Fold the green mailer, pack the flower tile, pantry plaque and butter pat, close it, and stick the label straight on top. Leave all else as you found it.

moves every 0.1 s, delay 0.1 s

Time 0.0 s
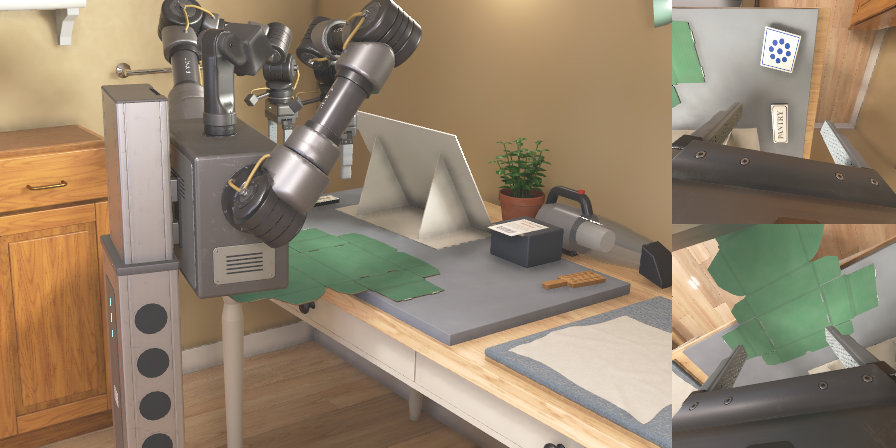C517 R502624747500600500464500593110e523545686 L466640861500600500464500593110e408556842

hold
R500498500 L500498500
R500495500e500495500 L500495500e500495500
R500490499e500489500 L500489500e500489500
R500484499e501483500 L500484499e500483501
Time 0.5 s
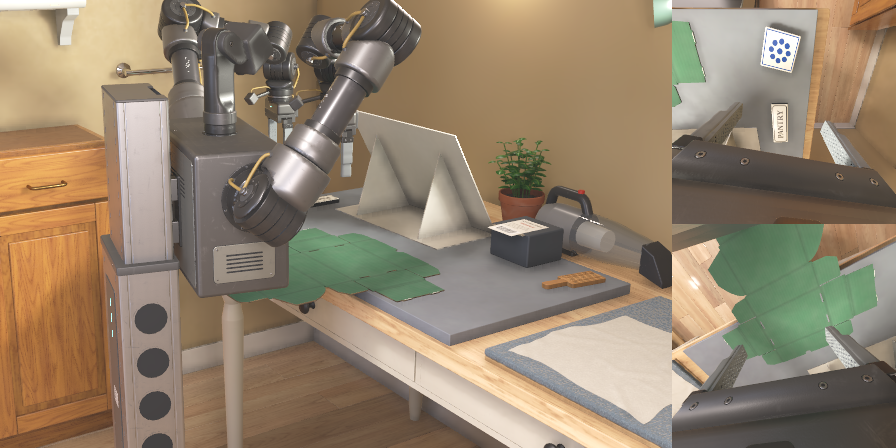C517 R502622747500600500464500593110e523543686 L466638861500600500464500593110e408554842

R500479499e501480500 L500479499e500480500
R500475500e499477499 L500475500e500477499
R500473500e497476499 L500472500e500475497
R500475500e498476499 L500475500e500477498
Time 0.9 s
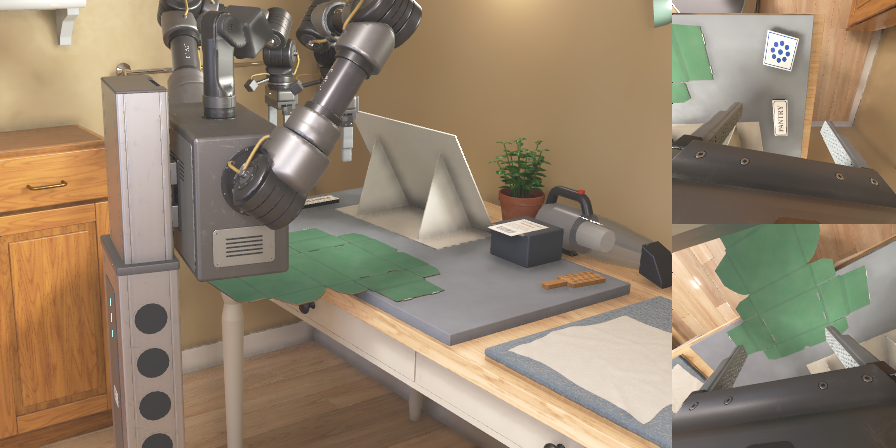C517 R502612747500600500464500593110e523534686 L466628861500600500464500593110e408545842

R500477500e500478500 L500478499e500478500
R500479500e500478500 L500479500e500479501
R500478500e500478500 L500478500e500478500
R500477500e500478500 L500477500e500478500
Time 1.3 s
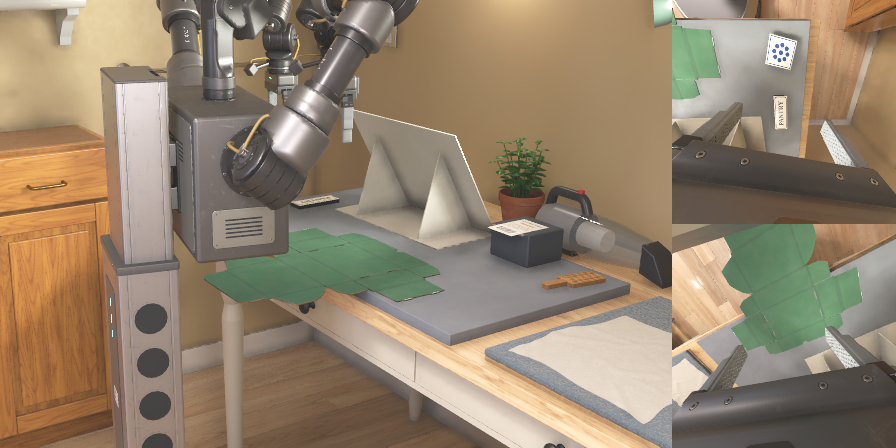C517 R502603747500600500464500593110e522525686 L466619861500600500464500593110e408536842

R500478500e501479500 L500478499e500478500
R500478499e500478500 L500478500e500478500
R500480499e500478500 L500479500e500478500
R500478500e500478500 L500478500e500478500
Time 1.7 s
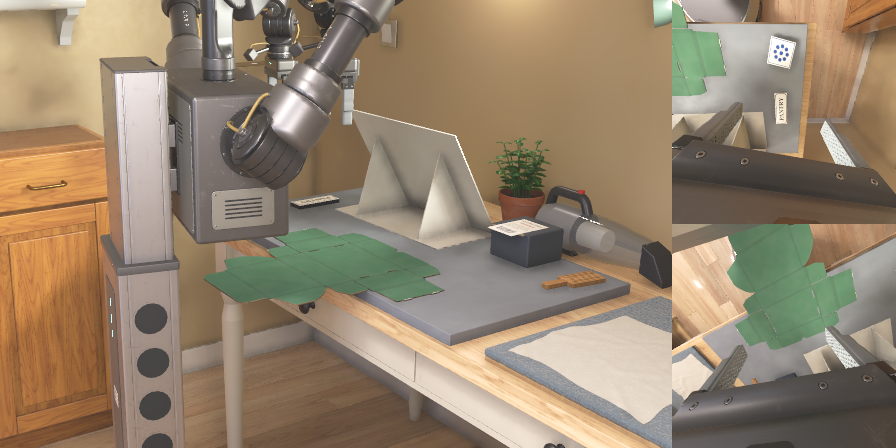C517 R502594747500600500464500593110e522516686 L466610861500600500464500593110e408527842

R500478500e500478500 L500478499e500478500
R500477500e500478500 L500477500e500478500
R500478500e500478500 L500477500e500478500
R500478500e500478500 L500478500e500478500
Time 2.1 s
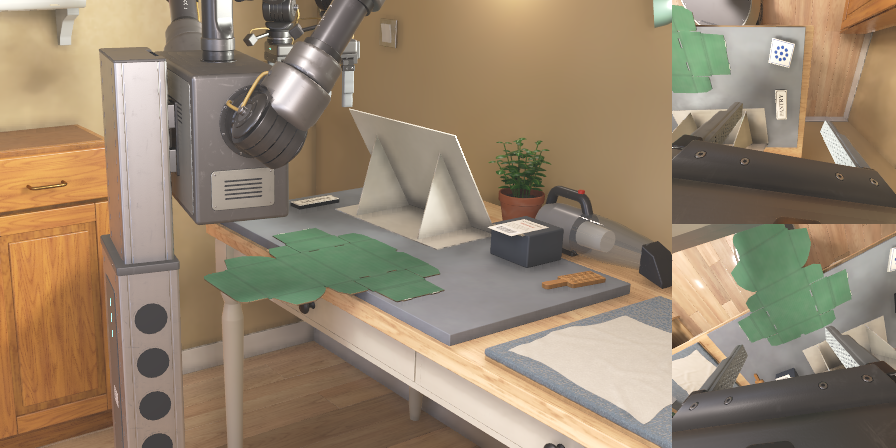C517 R502585747500600500464500593110e522507686 L466601861500600500464500593110e408518842

R500479500e501478500 L500479499e500479501
R500478499e500478500 L500478500e500478500
R500479499e500479500 L500479500e500479500
R500479500e500479500 L500479500e500479500
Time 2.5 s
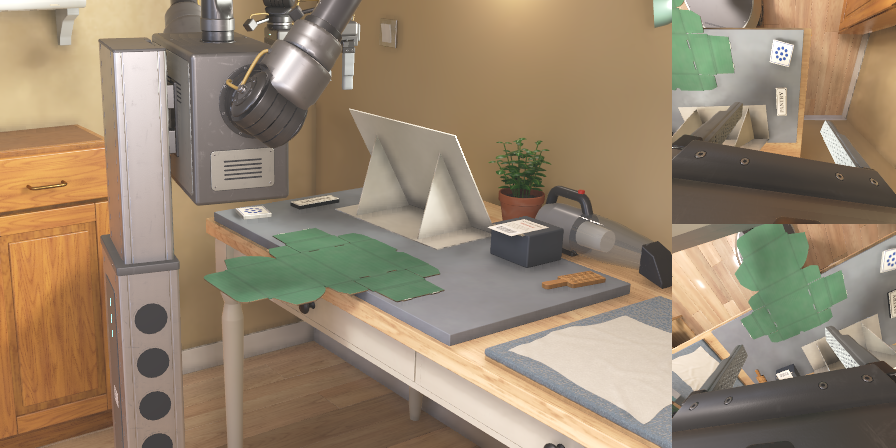C517 R502576747500600500464500593110e522498686 L466592861500600500464500593110e408509842

R500480500e501479501 L500480499e500479501
R500482500e502480501 L500482500e500480502
R500486500e503483502 L500486500e500483503
R500491500e502489501 L500491500e500490502
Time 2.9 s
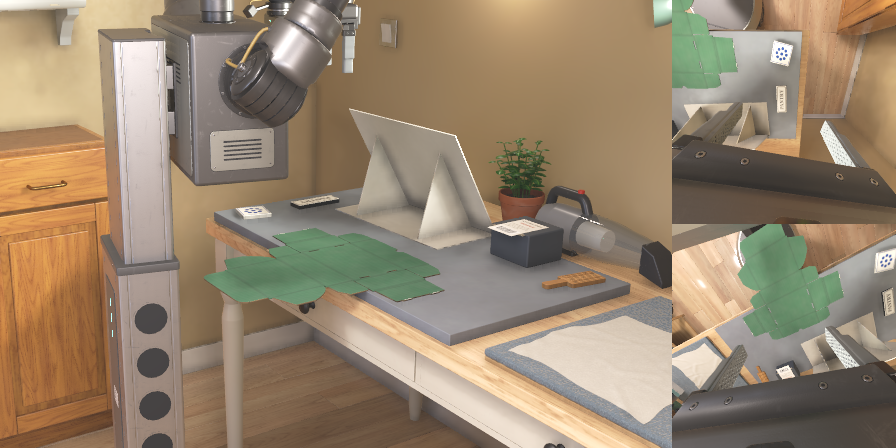C517 R502569747500600500464500593110e523490686 L466585861500600500464500593110e408501842

hold
hold
hold
R500499499 B496500499
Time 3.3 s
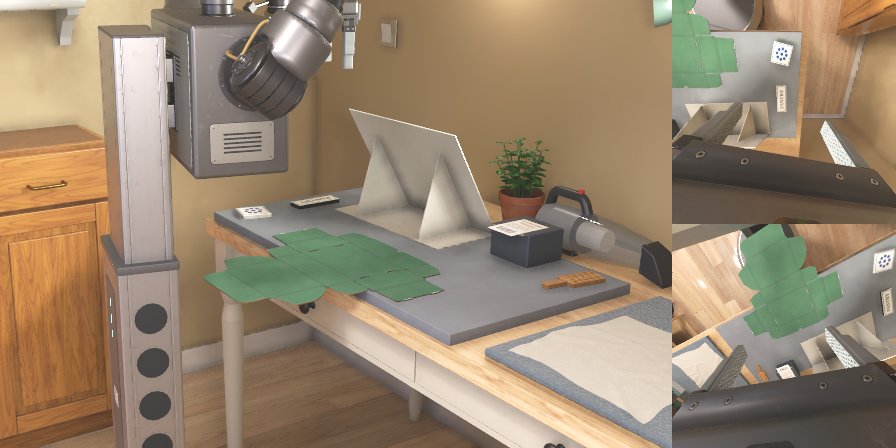C517 R502568747500600500464500593110e523489686 L466584861500600500464500593110e408500843

L500499499 B486500498
B472500497
B459500495
B449500494
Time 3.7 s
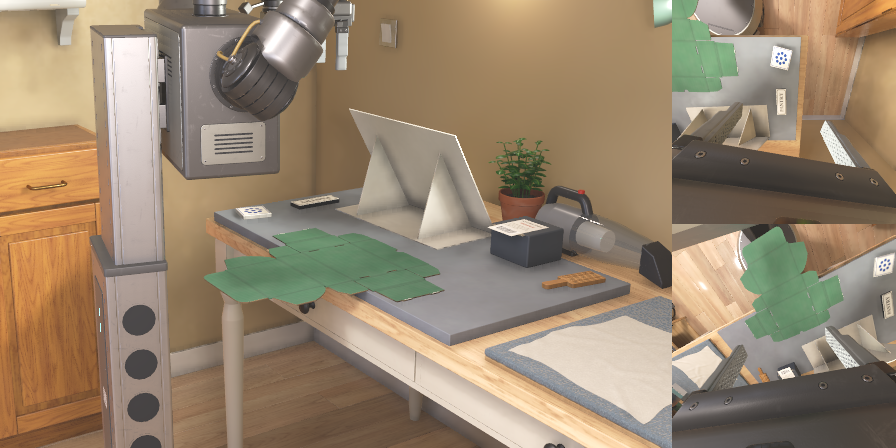C517 R494568744499600500465500594110e514489682 L459584858499600500465500594110e399500839

B441500493
B435501492
B433501491
B434501492
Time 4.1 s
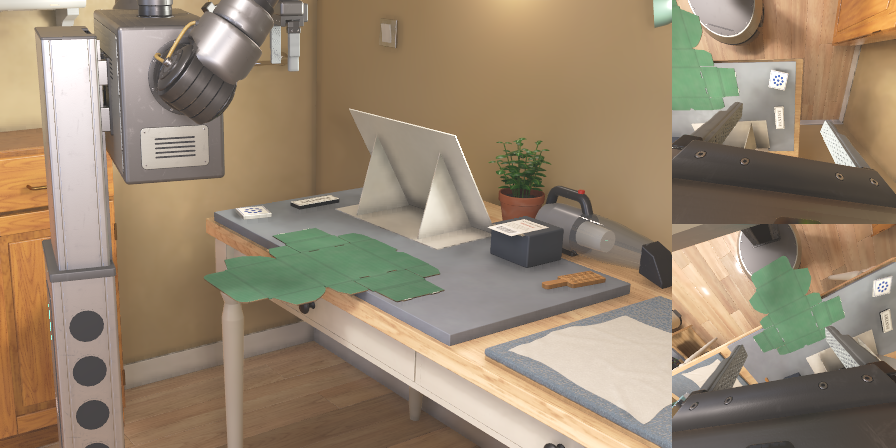C517 R470568733500600500467500594110e489489671 L438584848500600500467500594110e378500831

B439500494
B445500494
B454500494
B466500495
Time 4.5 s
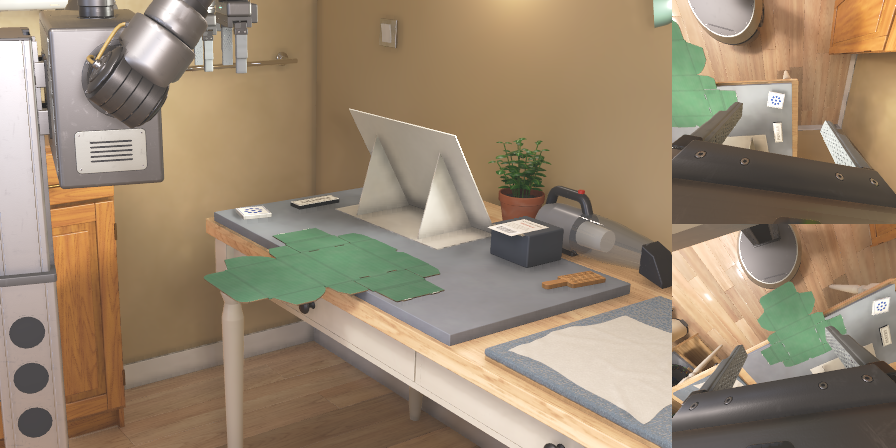C517 R447567724500600500469500595110e467489662 L417583839500600500469500595110e359500824

B478500497
hold
hold
hold
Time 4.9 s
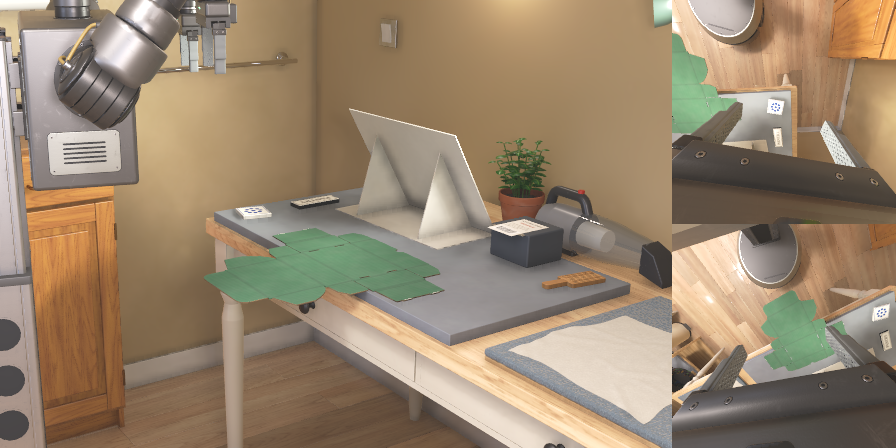C517 R443568722500600500469500595110e461489660 L414584838500600500469500595110e354500822

hold
hold
hold
hold
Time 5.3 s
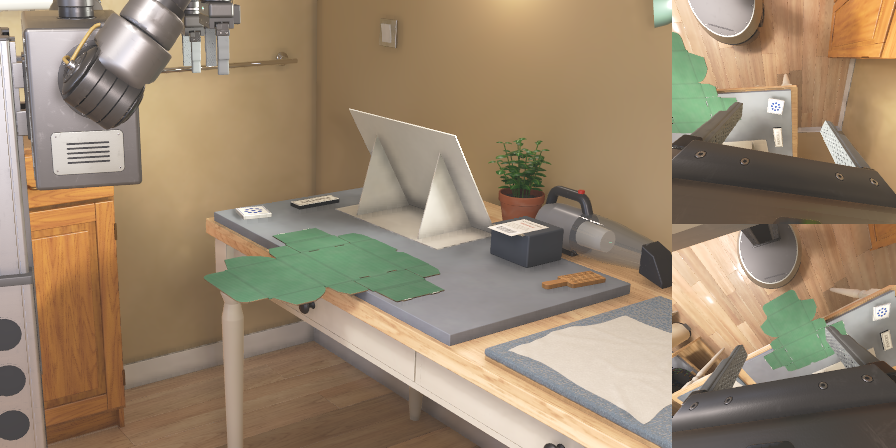C517 R443568722500600500469500595110e461489660 L414584838500600500469500595110e354500822

hold
hold
hold
hold
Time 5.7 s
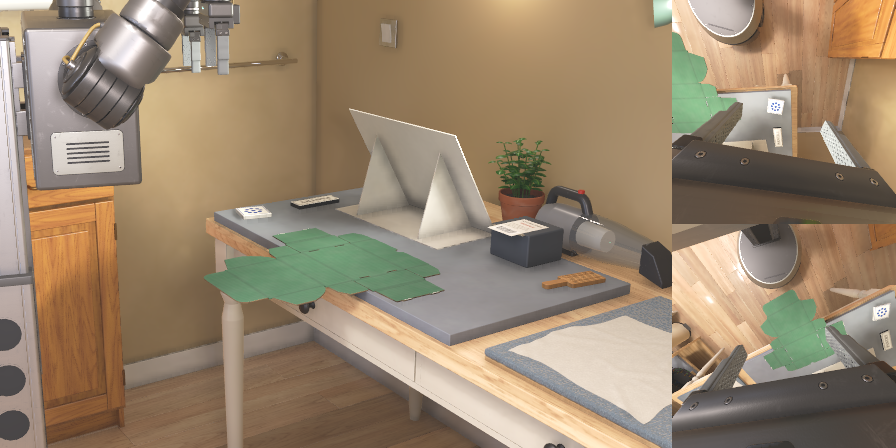C517 R444568722500600500469500595110e461489660 L414584838500600500469500595110e354500822

hold
L498502501499499499500
L497506502498499498500
L495510504497498498500
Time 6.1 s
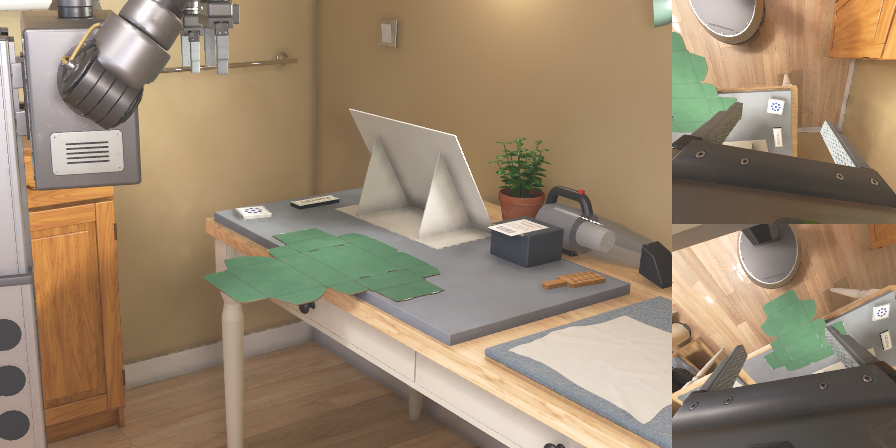C517 R443568722500600500469500595110e461489660 L414585838501600499468502595110e353501823

L493513505496497497500
L491518505495496496500
L491523503494497495500
L493528502492497494500
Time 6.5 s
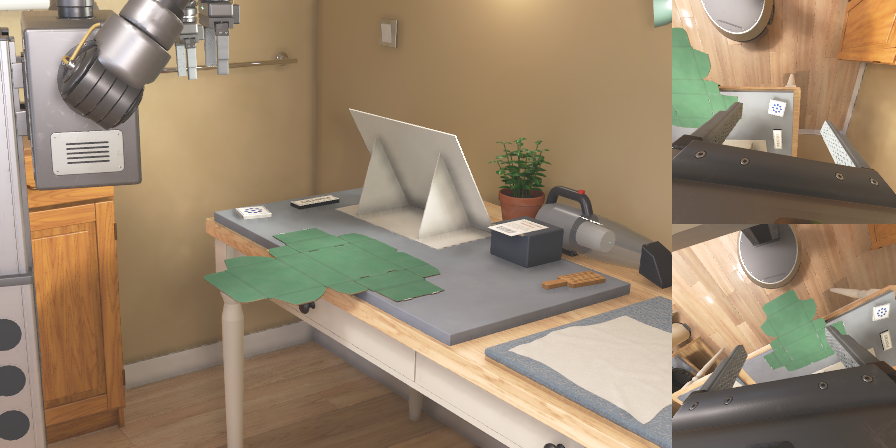C517 R443568722500600500469500595110e461489660 L410592840507599492464510593110e346510828

L495533499491497494500
L498538496490497494500e484545518
L503543490489499494500e487551519
L509546484488501493500e493558520
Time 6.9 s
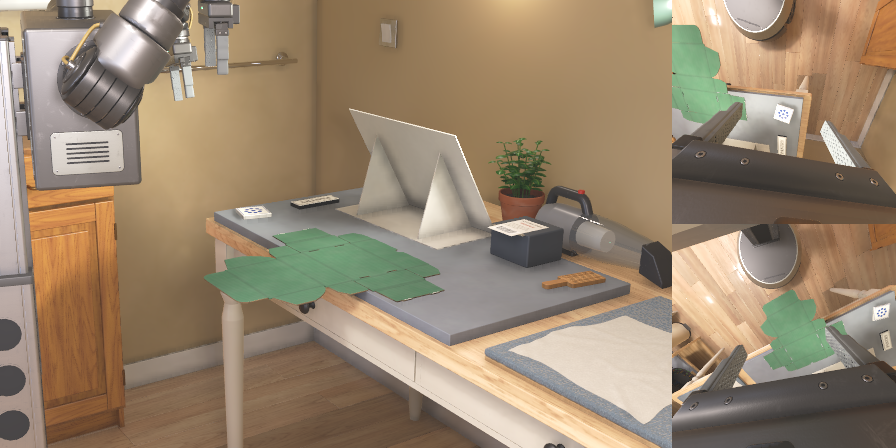C517 R443568722500600500469500595110e461489660 L410607838516596478463527589110e340528835

L516548478488502493500e500558518
L523549471488504494500e510560517
L530548462488507494500e519564516
L536544456489510494500e528561514
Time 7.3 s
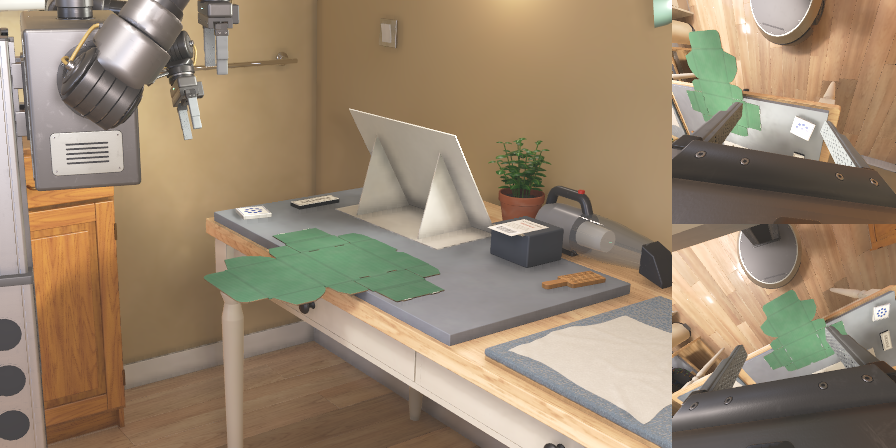C517 R443568722500600500469500595110e461489660 L418627827523589460471545585110e342553842

L542540449490512494500e538558511
L544536443491514495500e547552507
L546528438493517495500e558543504
L546521436496519495500e566534500
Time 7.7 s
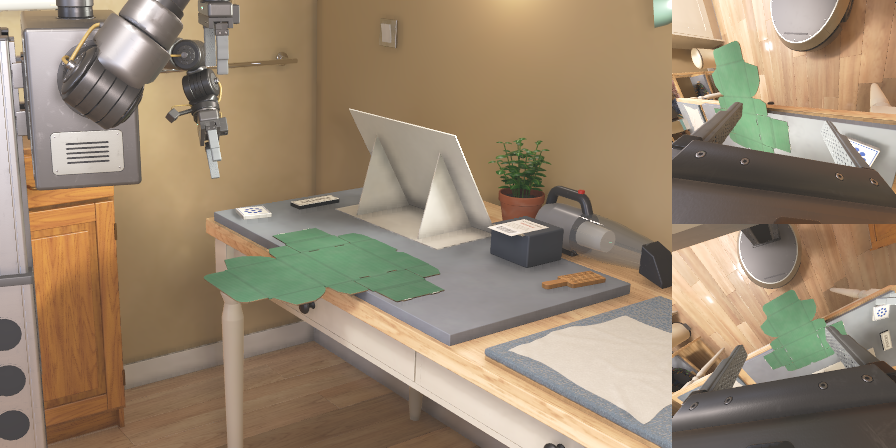C517 R443568722500600500469500595110e461489660 L436642804519581445492558581110e362575846

L543516435498521495500e569526495
L540512436501522495500e574518490
L536508440504523495500e574506486
L531505444506523495500e574496482
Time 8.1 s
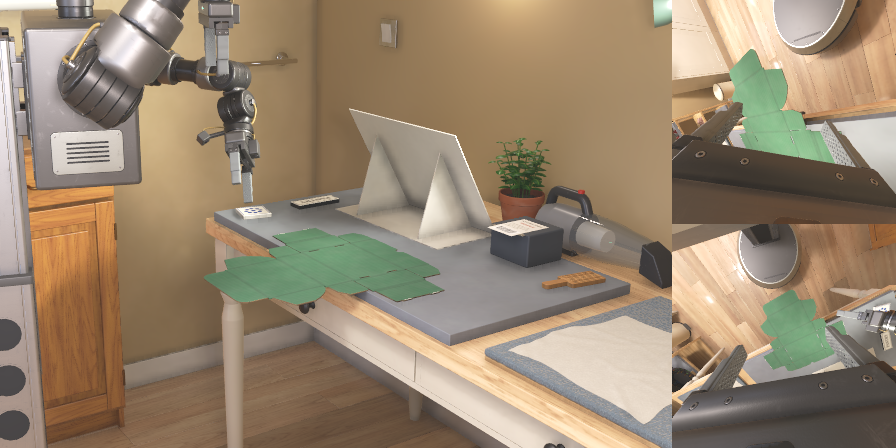C517 R443568722500600500469500595110e461489660 L453648778506580441522557579110e392583842

L526502451509523495500e570487478
L523501458511522494500e568479474
L520500466513521494500e563472471
L517499475514520494500e555468470
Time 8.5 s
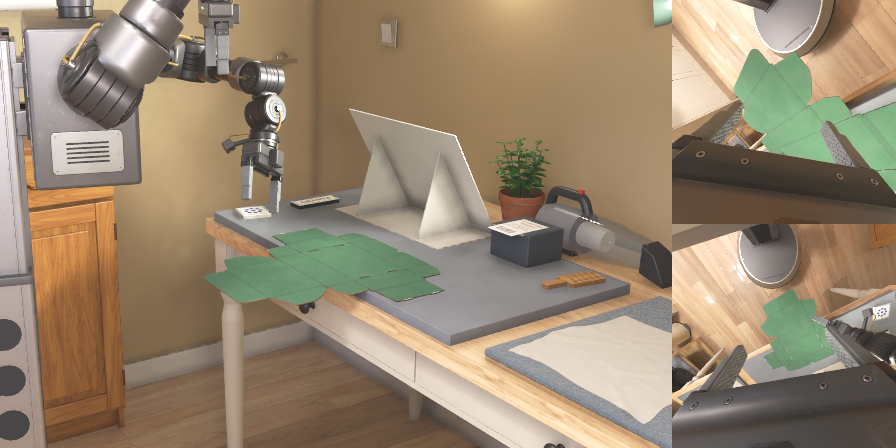C517 R443568722500600500469500595110e461489660 L463649761496588453550543575110e420575832

L516498482515519494500e549467468
L516497489516517494500e544465467
L515496495516515495500e537466467
L513496499515513495500e530466468
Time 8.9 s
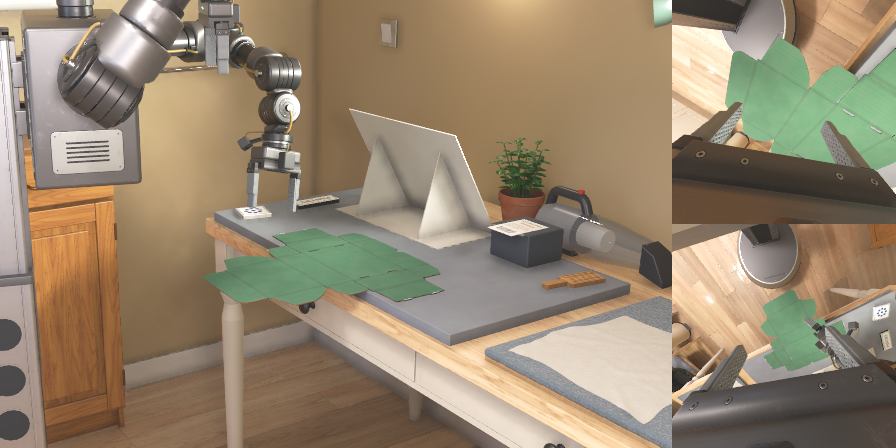C517 R443568722500600500469500595110e461489660 L469648756494597475571522567110e438561819

L512494502514512495500e524470470
L512494504513510495500e519473474
L510495506511508496500e514477478
L508495506509506497500e510481483
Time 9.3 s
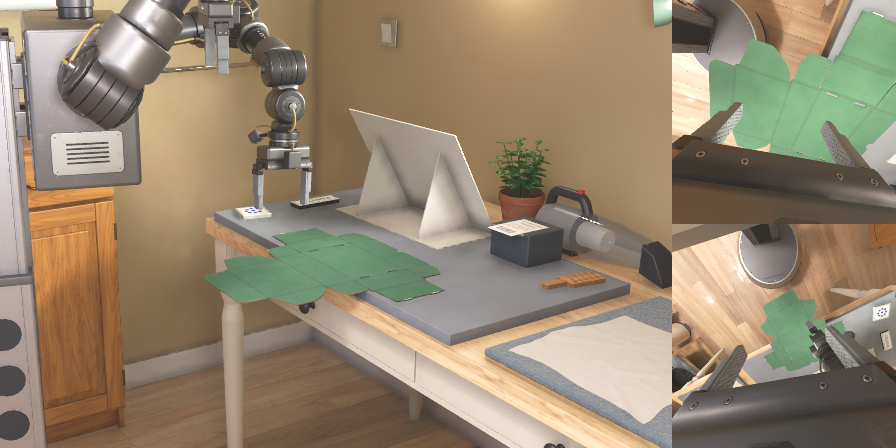C517 R443568722500600500469500595110e461489660 L474646757498600493581506558110e446550808

L507495504507504498500e508487486
L504497503504503499500e505492490
L502499501
hold
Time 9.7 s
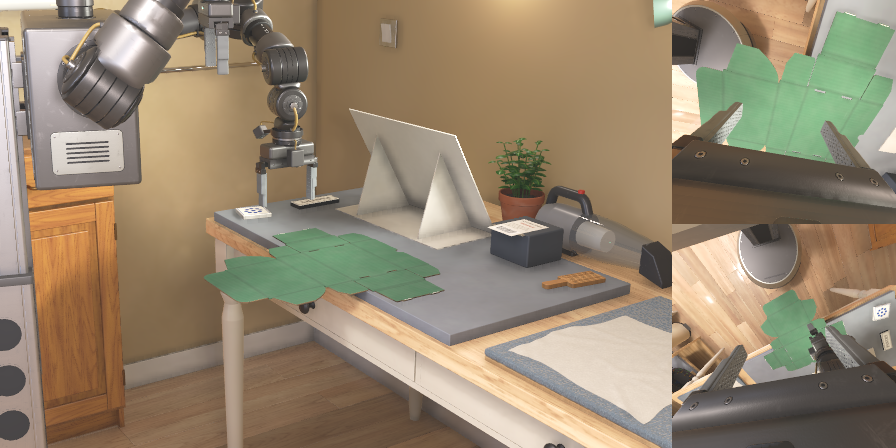C517 R443568722500600500469500595110e461489660 L476645758500600500584501555110e448546804

hold
R502503499500503500460
R516516496500518500460
R531532493500534500460 L500500500
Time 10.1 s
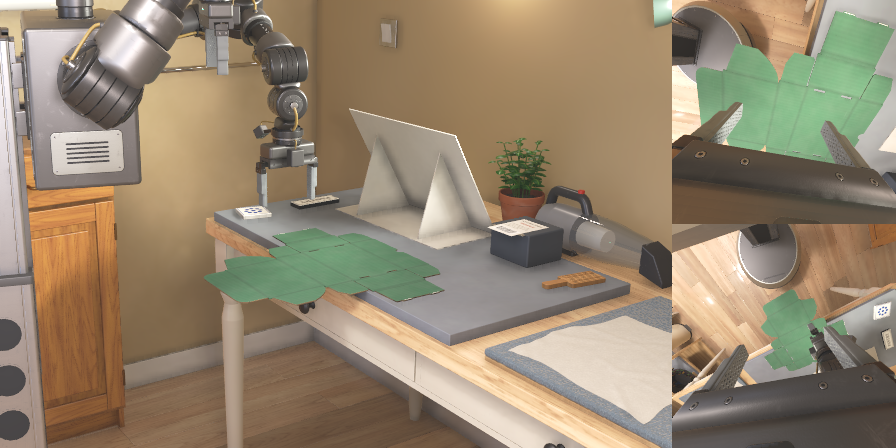C517 R445570721500600500479500598092e464490660 L476644758500600500584500555110e448546804

R540541492500543500460
R542542491500545500460
R541541491500545500460
R538540491500544499460
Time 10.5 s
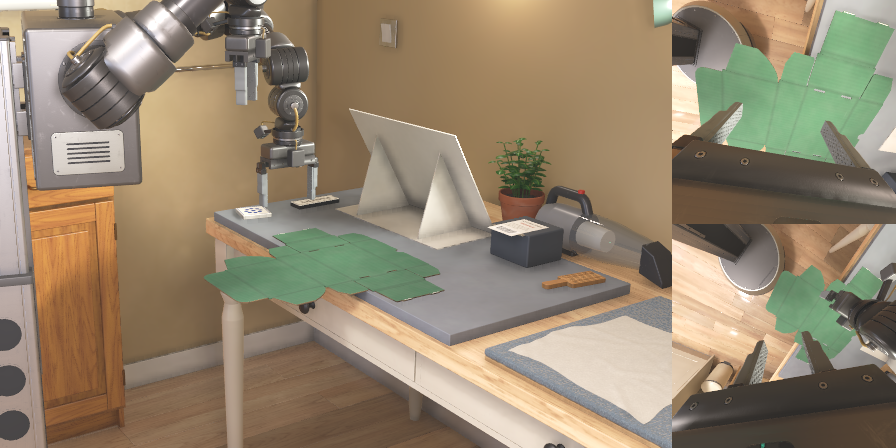C517 R462587718499600500539501592034e478503659 L476645758500600500584501555110e448546804

R539541491500545499466
R539540491500544499500
R541542491500545499500e519525492
R541542491500545499500e515522493
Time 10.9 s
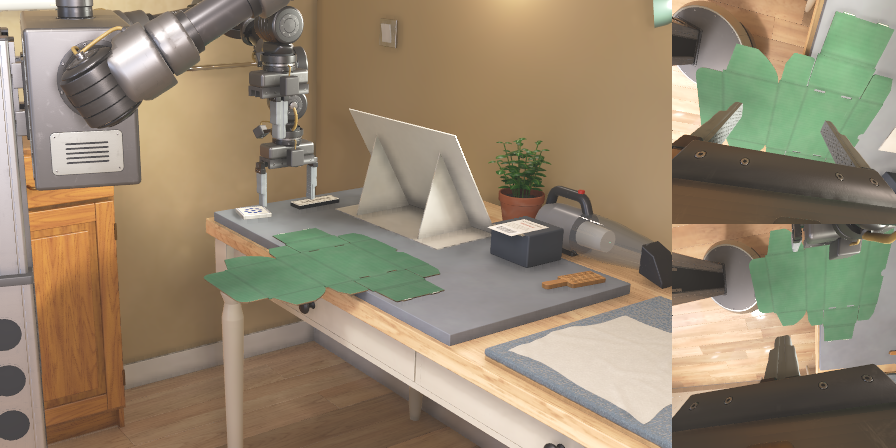C517 R478604714500600499586501551000e488516656 L476644758500600500584501555110e448546804

R540541492501545499500e517527493
R539540492501545499500e519534492
R540540492501545499500e518537493
R541541491500544500500e516538493
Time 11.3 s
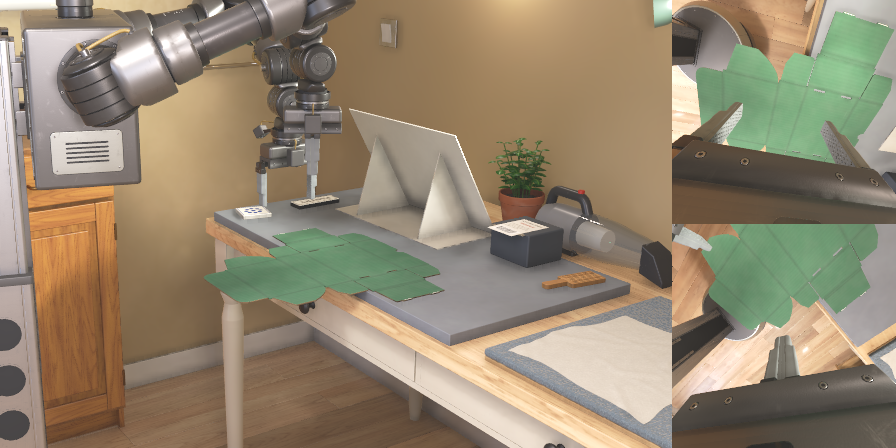C517 R494621711500600500599500489000e495529654 L476644758500600500584500555110e448546804

R541541492500545500500e513536495
R540541492500545499500e511537496
R539540493500544499500
R537538492500541499500
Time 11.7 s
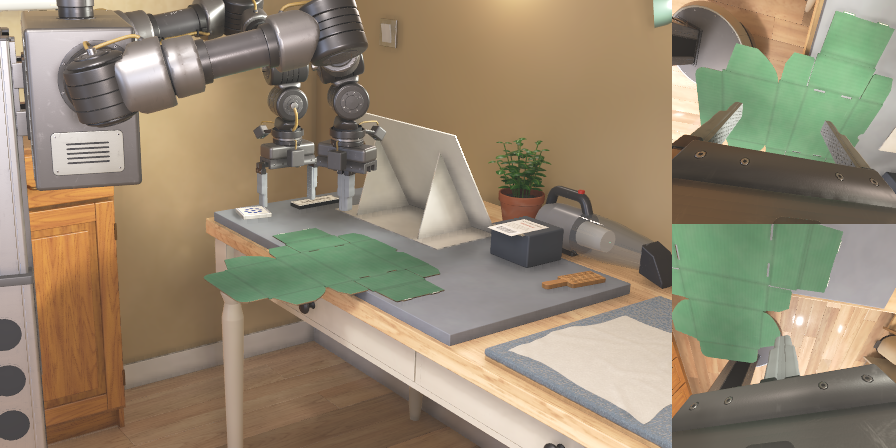C517 R511638707499600499573500432000e500545652 L476644758500600500584501555110e448546804

R524524495501527499500
R510509499501511499500
hold
hold
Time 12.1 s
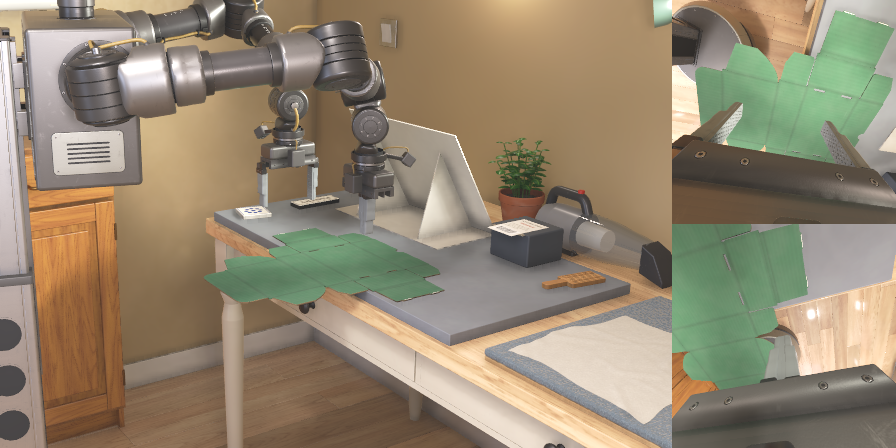C517 R517645706499600500555500416000e501551652 L476644758500600500584501555110e448546804

hold
hold
R499519499 L501521500
R497537499 L501542501499500501500
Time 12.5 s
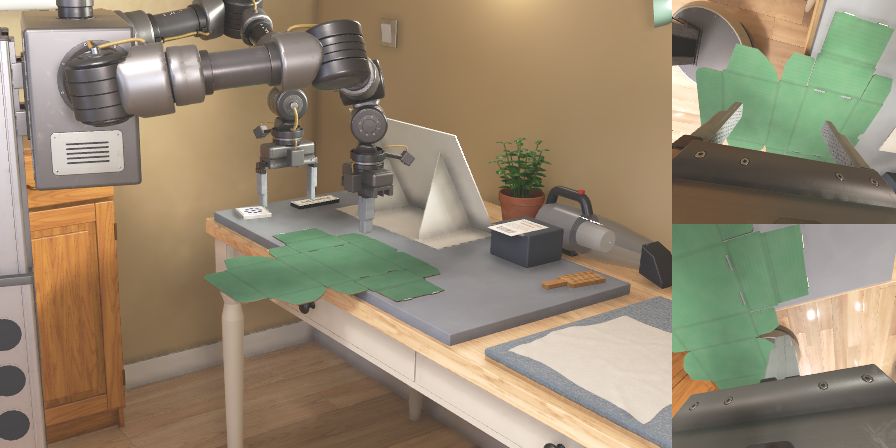C517 R517646706500600500555500416000e501553652 L476647758500600500584500555110e448548804

R496549499 L500555501499500503500
R497548500 L502551501499500503500
R496548498 L501543501
R496543497 L500533500499500500500e503522495
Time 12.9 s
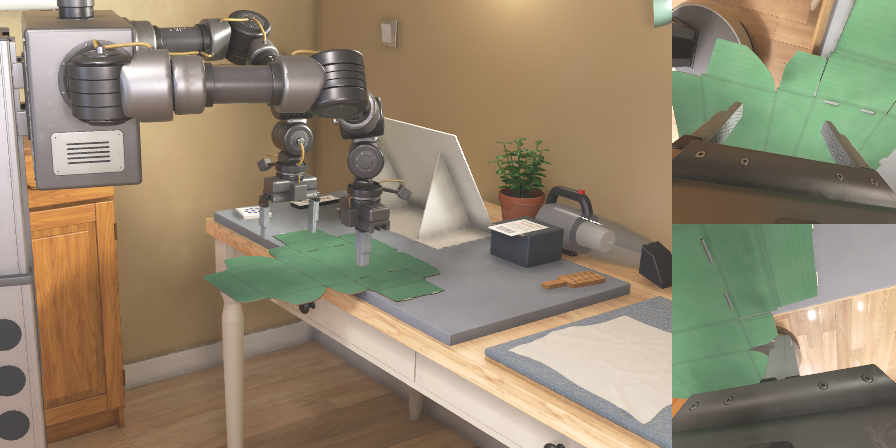C517 R516667705499600500555500416000e501567654 L477668759496600498584505555110e451564802

R497527498 L499526500
L499524500
L500519500
R500500500 L500515500
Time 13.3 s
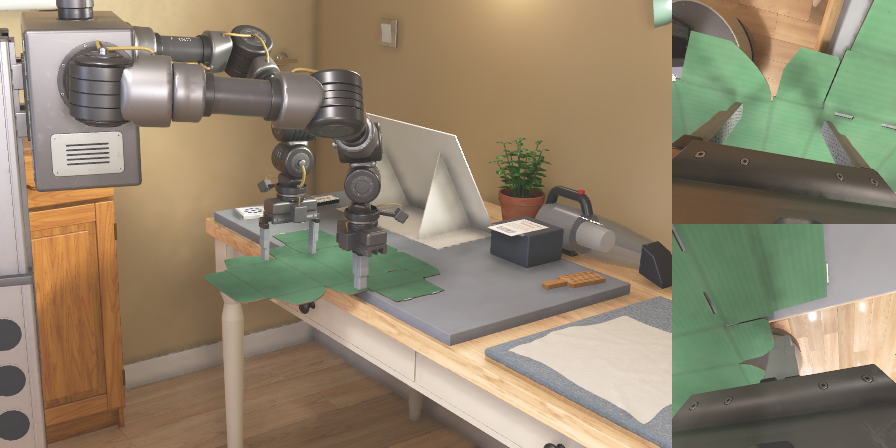C517 R515674705500600500555500416000e501572655 L477677759496600498584504555109e451570800

L499511500
hold
hold
hold
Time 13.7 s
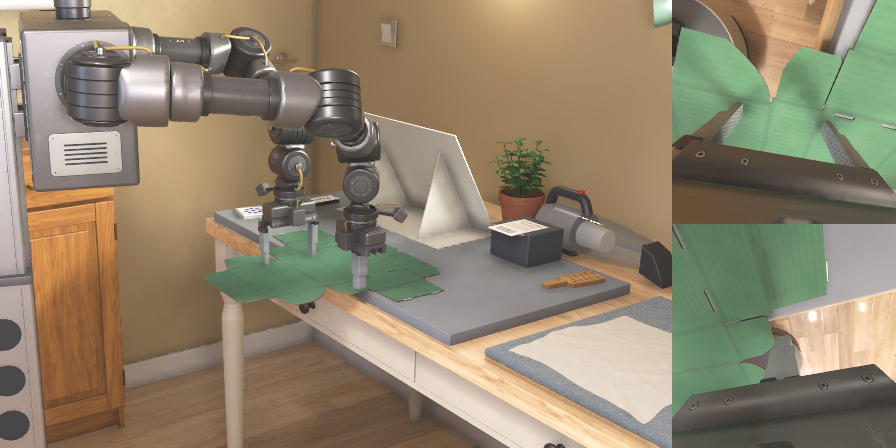C517 R515674705500600500555500416000e501572655 L477677759500600500584501555109e451571800

hold
hold
hold
R503502502
hold
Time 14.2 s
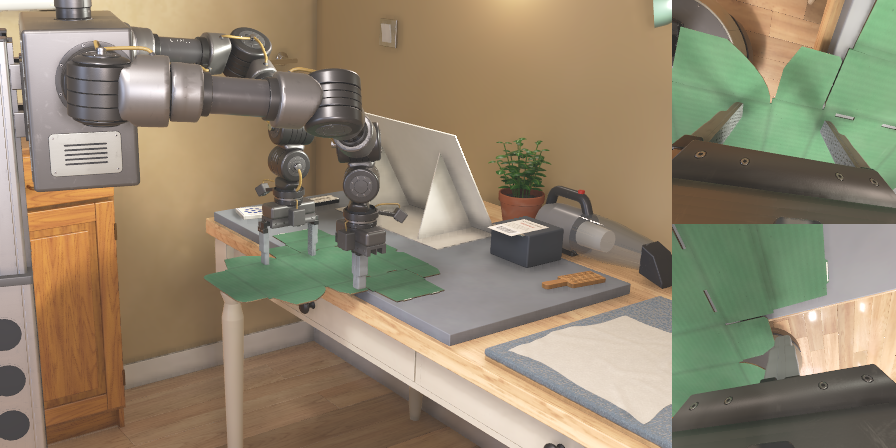C517 R515673705500600500555500416000e501572655 L477677759500600500583500555109e451571800

hold
hold
R501506501
R501512502
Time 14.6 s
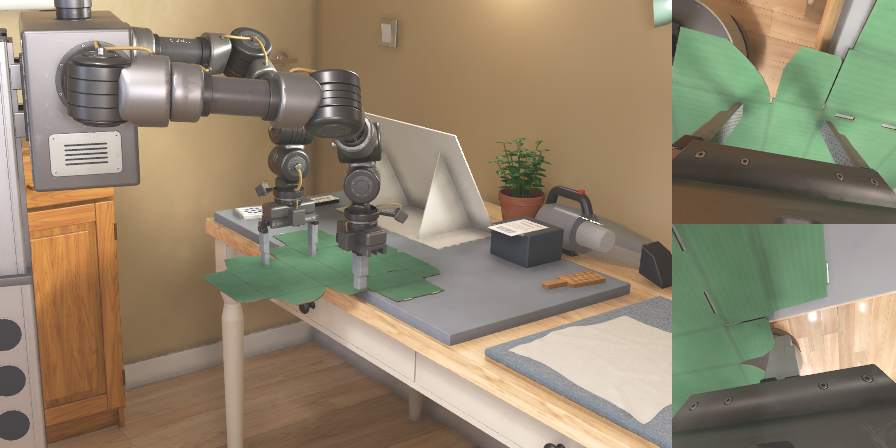C517 R515674705500600500555500416000e500572655 L477677759500600500583500555109e451571800

R501516502
R502514502
R500509503
R498504506
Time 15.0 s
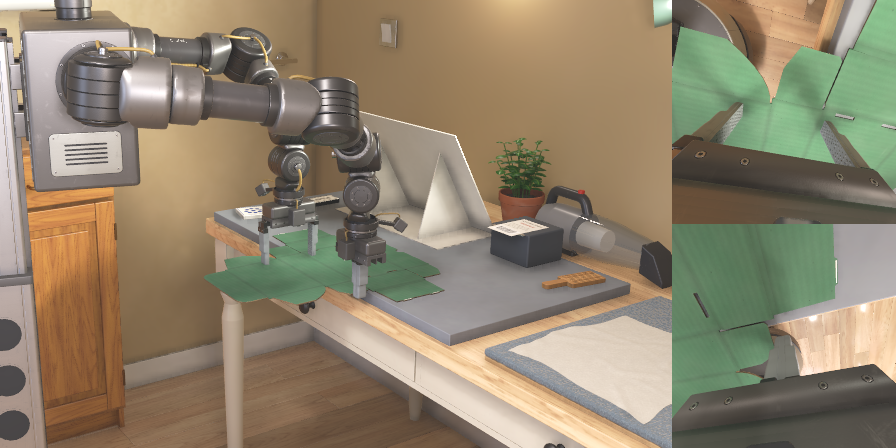C517 R514679705500600500555500416000e499576657 L477677759500600500583500555109e451571800

R498501506
R499501505
R500497504
R499492505
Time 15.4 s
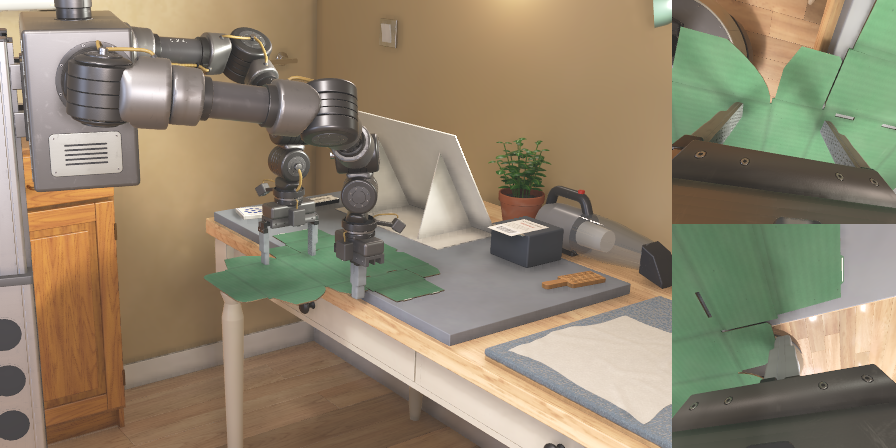C517 R514679706500600499555499416000e499576658 L477677759500600500583500555109e451571800

R499487506
R497485507e501486500
R496483510
R494482513 L499509500
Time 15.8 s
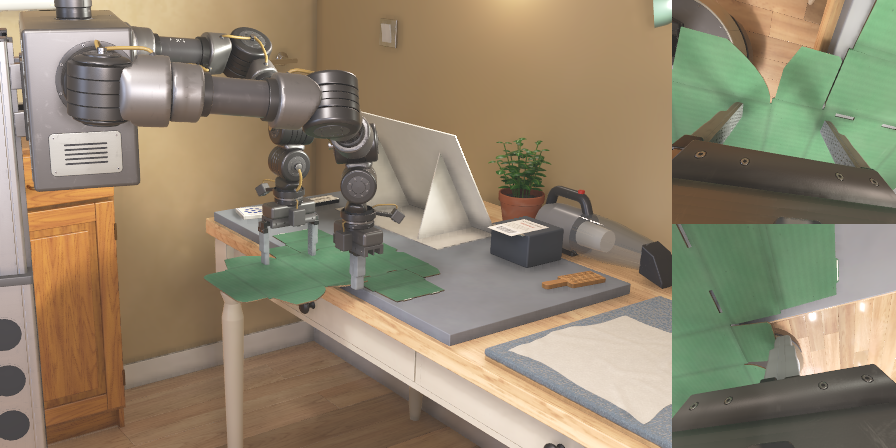C517 R513673708500600499555499416000e500571658 L477677759500600500583500555109e451571800

R491483518
R488486521
R485490526
R483496529
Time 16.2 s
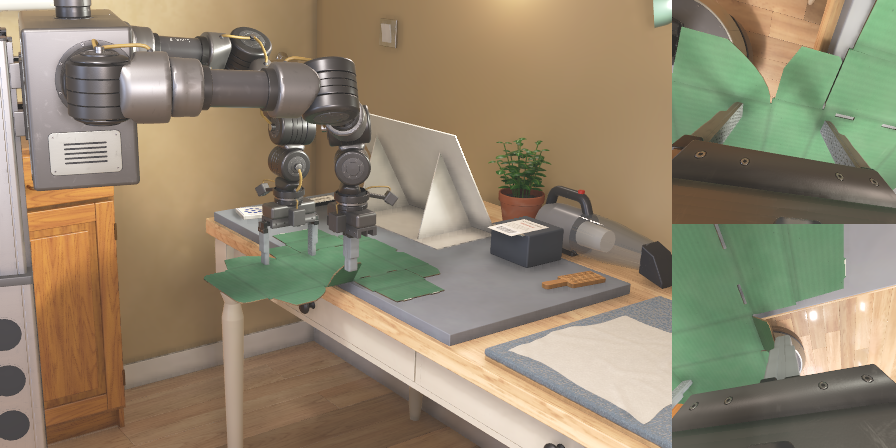C517 R508666715500600500555500416000e498567663 L477677759500600500583500555109e451571800

R485502528
R486508526
R488514521
R490518518
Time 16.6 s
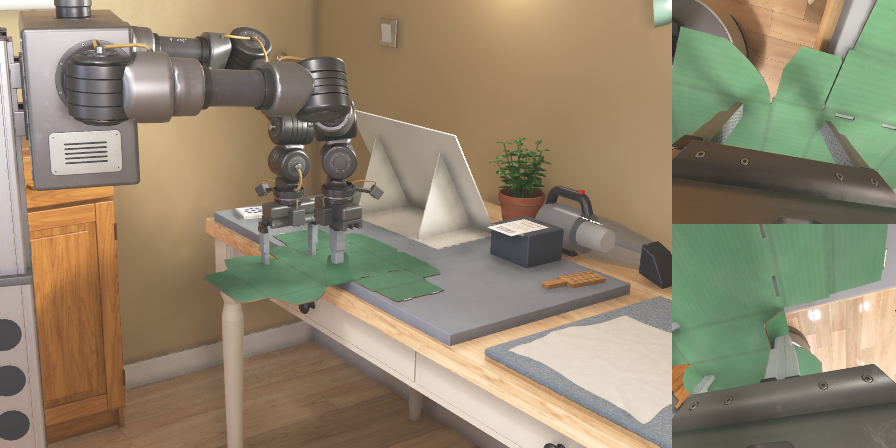C517 R502668725500600500555500416000e494570672 L477677759500600500583500555109e451571800

R494520513
R496519509
R499516505
R501511502
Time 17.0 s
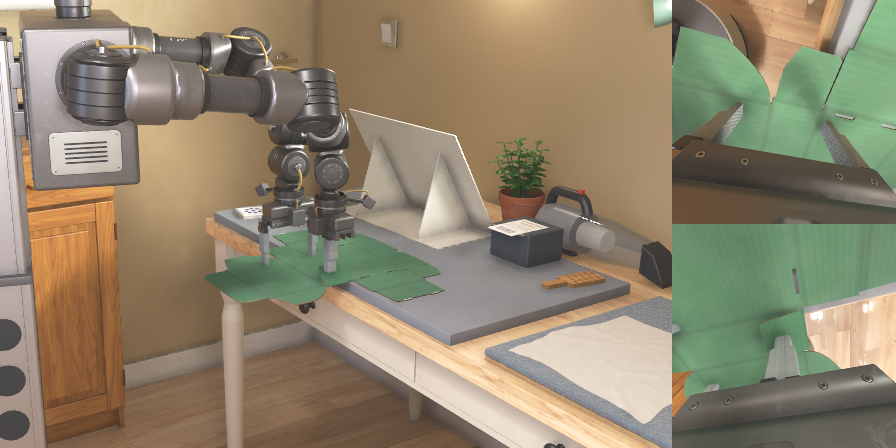C517 R499675729500600500555500416000e491575677 L477677759500600500583500555109e451571800

R506493495
R510476487
R516473476
R516483467
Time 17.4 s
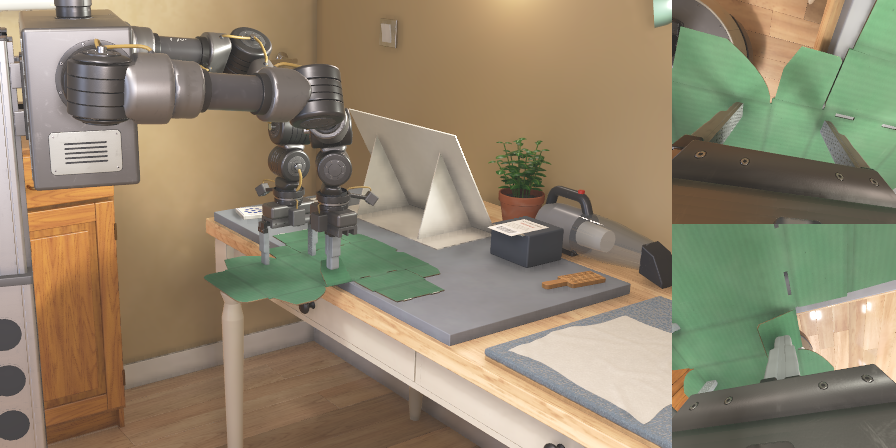C517 R502668724500600500555500416000e495570671 L477677759500600500583500555109e451571800

R507496458e518488459
R493507455
R480513454
R474514459
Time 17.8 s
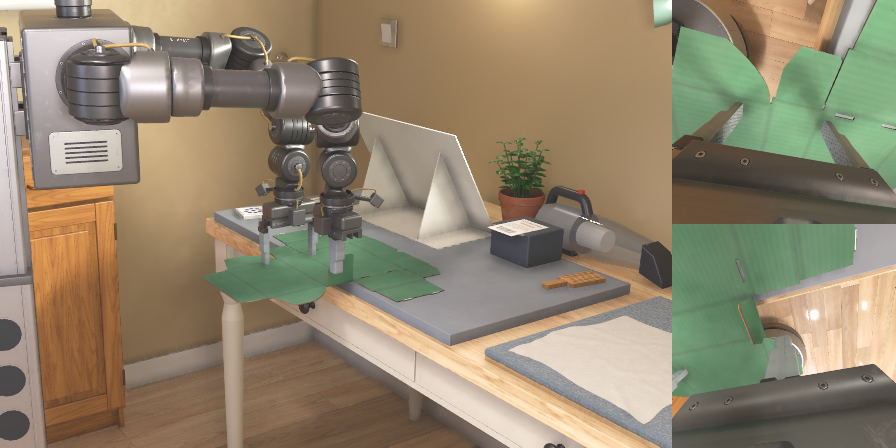C517 R500669705500600500555500416000e501568653 L477677759500600500583500555109e451571800

R475512467
R481511475
R488513484
R492516490
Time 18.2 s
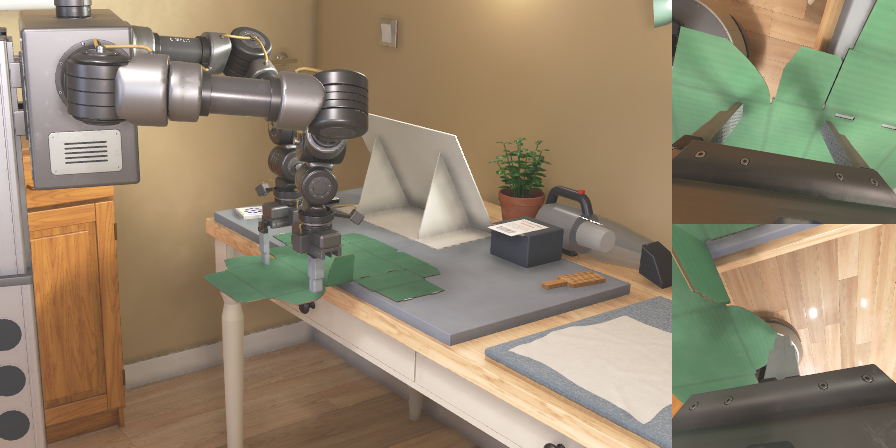C517 R492673694500600500555500416000e503572644 L477677759500600500583500555109e451571800

R497519496
R500519499
R499513503
R498505506
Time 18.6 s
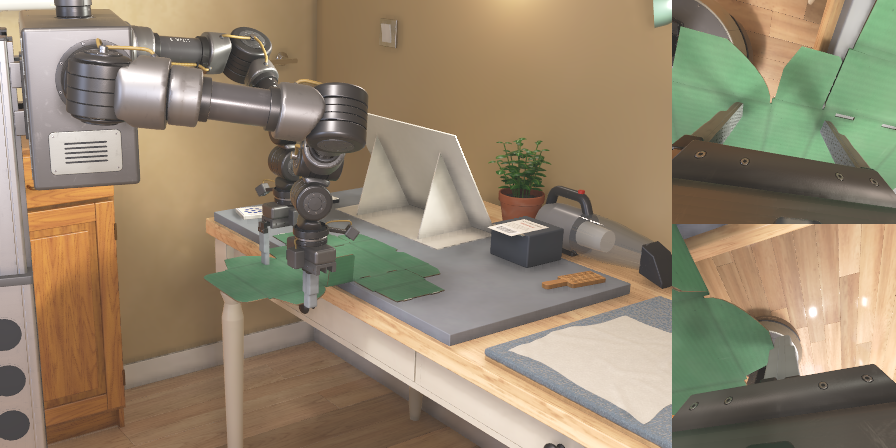C517 R490680693500600500555500416000e502577644 L477677759500600500583500555109e451571800

R498501507
hold
R500497504
R500492504
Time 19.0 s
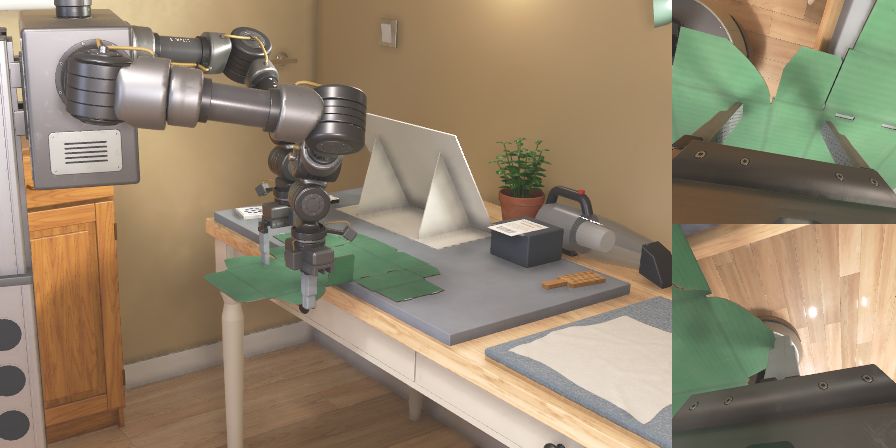C517 R489680694500600500555499416000e502577645 L477677759500600500583500555109e451571800

R499488506
R498485507
R497483510
R495482513
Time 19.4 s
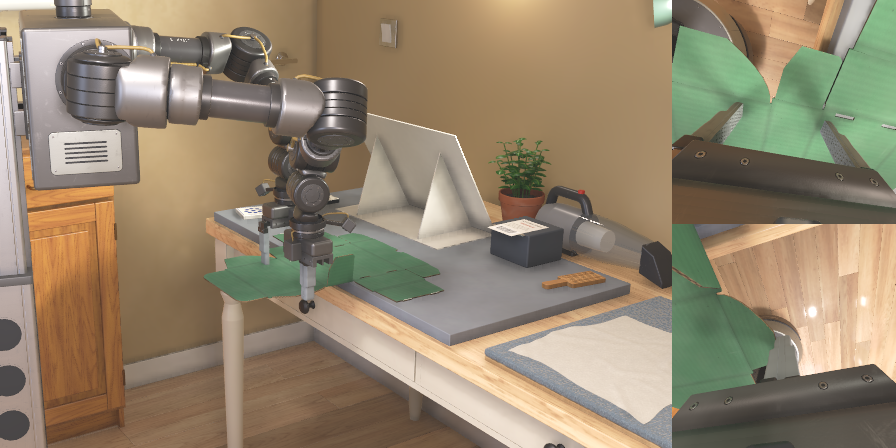C517 R488674695500600499555499416000e503573646 L477677759500600500584500555109e451571800

R493483517
R491485521
R491488528
R493493532e493494528
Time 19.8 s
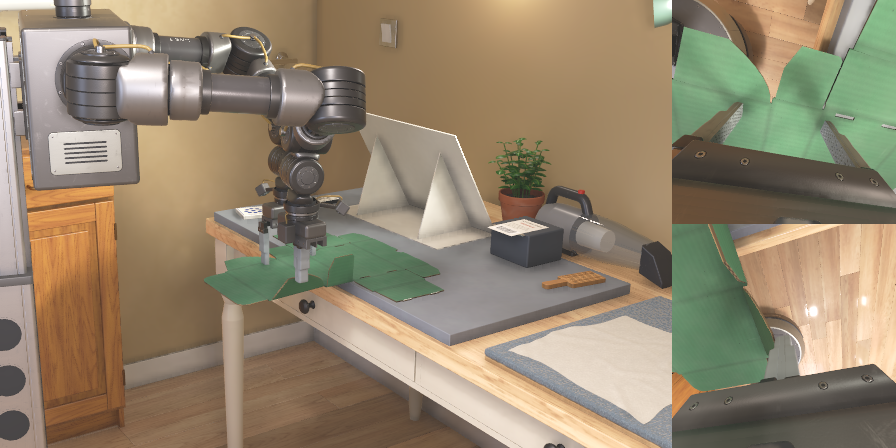C517 R485667702500600500555500416000e502569652 L477677759500600500583500555109e451571800

R495502533
R496509530
R497516526
R500520522
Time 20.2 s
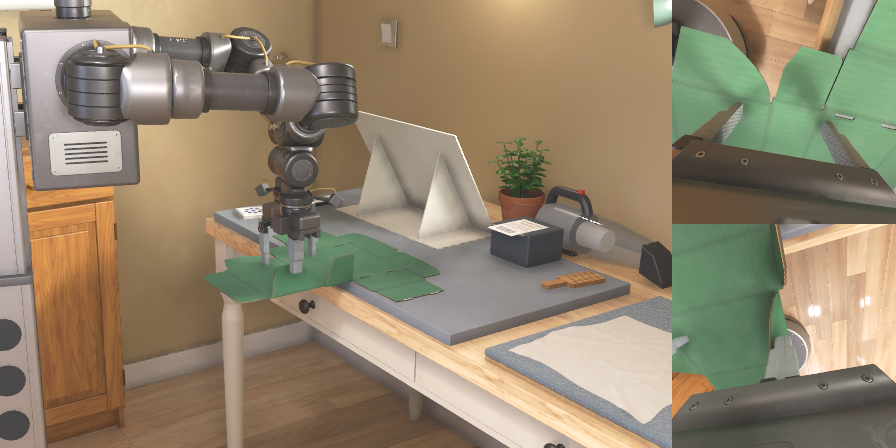C517 R482669714500600500555500416000e498571663 L477677759500600500583500555109e451571800

R500522516
R500519511
R500517506
R501513504
